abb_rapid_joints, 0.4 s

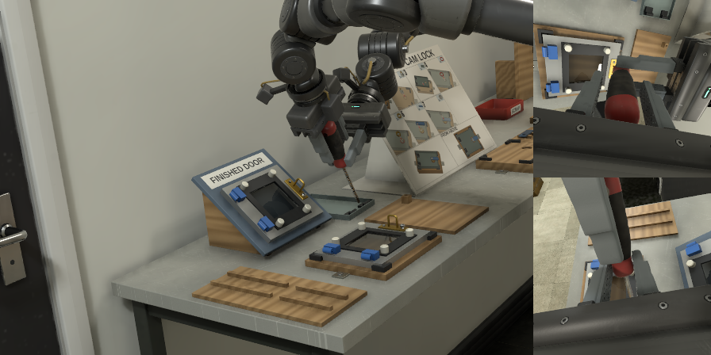R joints 96 37 -107 117 -19 -11 -84, 539 -22 168, 33 77 -54, 92 -39 0, 26. L joints 112 12 -113 82 -46 42 -34, 547 -4 197, -21 -46 -86, -44 -74 50, 48. Torso joints 736. Base. Camera 395 1465 560, 18 -95 -27, -98 -16 -11
T_ROB_R: MoveAbsJ [96.4,36.8,-106.8,117.2,-19.4,-11.1,-84.1], vmax, fine, tool0;
T_ROB_R: g_MoveTo 26.3;
T_ROB_L: MoveAbsJ [111.9,11.7,-112.8,82.4,-45.9,42.2,-34.4], vmax, fine, tool0;
T_ROB_L: g_MoveTo 47.7;
Set_torso [735.7];
Set_base [0.0,0.0,0.0];

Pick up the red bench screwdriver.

T_ROB_R: MoveAbsJ [96.4,36.9,-106.8,117.3,-19.4,-11.1,-84.1], vmax, fine, tool0;
T_ROB_R: g_MoveTo 0.0;
T_ROB_L: MoveAbsJ [111.9,11.8,-112.7,82.4,-45.9,42.2,-34.4], vmax, fine, tool0;
T_ROB_L: g_MoveTo 2.3;
